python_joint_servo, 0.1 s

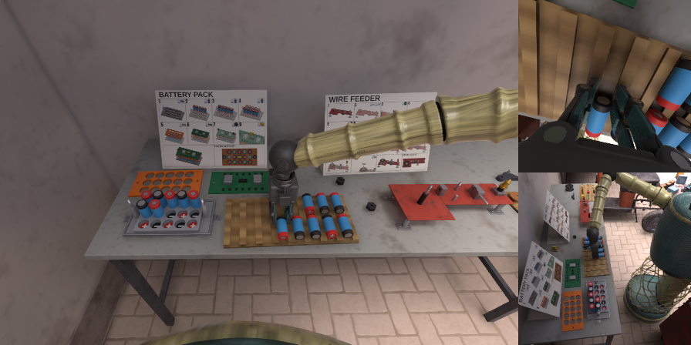R joints 107 20 60 112 100 63 70, 608 51 35, -5 -2 -100, 25 -97 0, 31. Torso joints 632. Base. Camera 131 17 665, 71 16 -69, 21 -98 0
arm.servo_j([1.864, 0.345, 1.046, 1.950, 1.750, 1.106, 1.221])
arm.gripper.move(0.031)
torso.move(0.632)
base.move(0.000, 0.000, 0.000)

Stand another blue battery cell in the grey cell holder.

arm.servo_j([1.877, 0.349, 1.054, 1.954, 1.763, 1.114, 1.219])
arm.gripper.move(0.020)
